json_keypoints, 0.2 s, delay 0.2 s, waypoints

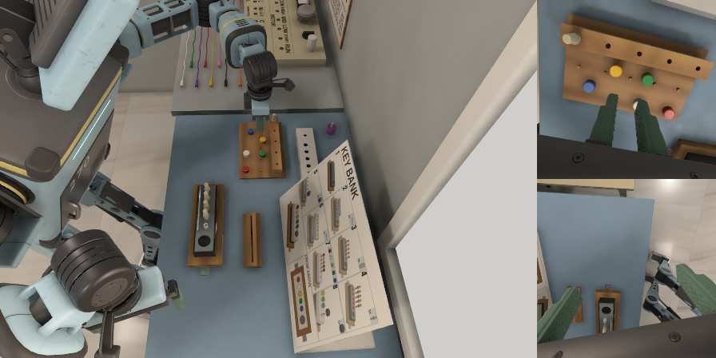R 394 -331 305, 0 -1 -100, -86 -50 0, 110. L 463 292 115, 0 -1 -100, 25 -97 1, 22. Base. Camera 609 -436 920, -9 55 -83, 98 19 2
{"right": {"points": [393.9, -330.1, 424.6, 450.6, -298.4, 304.6, 338.2, -363.6, 304.6]}, "left": {"points": [462.6, 292.9, 235.3, 467.9, 272.1, 115.5, 457.7, 312.3, 115.2]}, "base": [0.0, 0.0, 0.000]}

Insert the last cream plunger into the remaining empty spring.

{"right": {"points": [393.5, -330.5, 424.2, 449.7, -298.7, 304.0, 337.7, -364.8, 304.5]}, "left": {"points": [488.7, 373.4, 220.3, 492.7, 353.2, 100.3, 483.1, 393.6, 100.4]}, "base": [0.0, -0.3, 0.000]}
